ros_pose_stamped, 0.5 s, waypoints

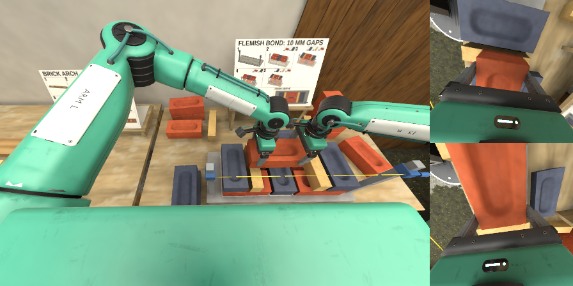R 419 -335 246, 1 2 -100, 100 1 1, 102. L 419 -175 244, 0 1 -100, 100 0 0, 102. Base. Head -1 56. Camera 128 -5 739, 56 -1 -83, -1 -100 0
right_pose: {position: {x: 0.4191, y: -0.3347, z: 0.2456}, orientation: {x: -0.705, y: -0.709, z: -0.008, w: 0.004}}
right_gripper: {position: 0.1025}
left_pose: {position: {x: 0.4186, y: -0.1751, z: 0.2442}, orientation: {x: -0.705, y: -0.709, z: -0.002, w: 0.002}}
left_gripper: {position: 0.1025}
base: {forward: 0.0000, left: 0.0000, turn_left: 0.000}
head: {pan: -0.014, tilt: 0.976}

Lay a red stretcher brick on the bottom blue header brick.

right_pose: {position: {x: 0.3700, y: -0.4023, z: 0.2258}, orientation: {x: -0.705, y: -0.709, z: -0.001, w: 0.003}}
right_gripper: {position: 0.0922}
left_pose: {position: {x: 0.3710, y: -0.2426, z: 0.2264}, orientation: {x: -0.707, y: -0.708, z: -0.001, w: -0.002}}
left_gripper: {position: 0.0923}
base: {forward: -0.0001, left: -0.0001, turn_left: 0.000}
